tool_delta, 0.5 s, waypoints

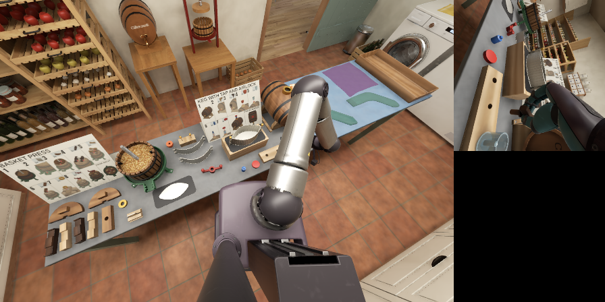R 347 771 455, -8 82 56, -98 -16 9, 8, tips 16 33 125, 24 56 125, 7 56 125, -10 41 59, -22 41 53. Base. Camera 912, 0 89 45, 100 0 0

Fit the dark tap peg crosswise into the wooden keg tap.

R429457490537492559492t500506498i499498499m499497499r500500500l500500500 B500500500
